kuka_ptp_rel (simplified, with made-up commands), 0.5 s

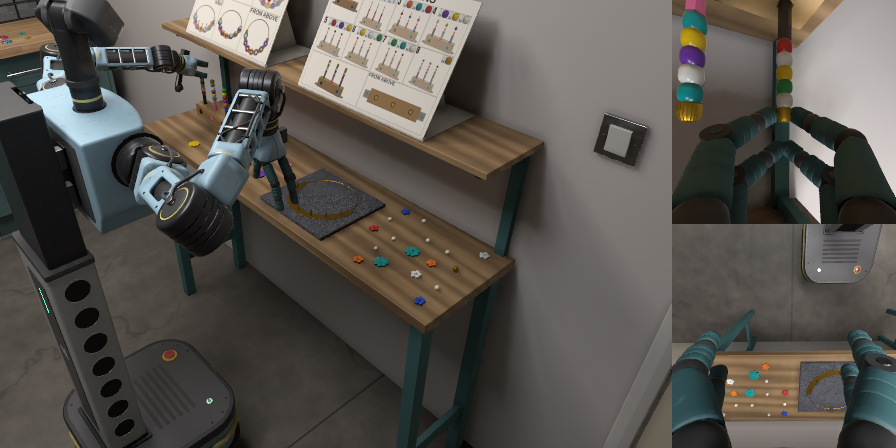R joints 64 111 -28 136 125 -108 -54, 251 -350 1071, 0 0 -100, 0 100 0, 112, tips 19 -66 131, 19 66 131, -19 66 131, -19 -66 131. L joints 101 77 -111 87 -142 36 156, 636 556 973, 80 36 -47, -41 91 0, 7, tips 19 11 130, 19 -12 131, -19 -6 130, -19 5 130. Torso joints 635. Base. Camera -330 -1190 1706, 55 60 -58, 74 -67 1

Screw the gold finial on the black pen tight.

L: PTP_REL {A1 2.31, A2 2.28, A3 -2.52, A4 -5.77, A5 35.41, A6 -13.22, A7 -42.22}
L: GRIP(0.0)
L: SET_thumb({thumb_x 0.0, thumb_y -4.7, thumb_z -3.2})
L: SET_index({index_x 0.0, index_y 8.1, index_z -8.0})
L: SET_middle({middle_x 0.0, middle_y 8.5, middle_z -7.7})
L: SET_ring({ring_x 0.0, ring_y -7.8, ring_z -7.5})
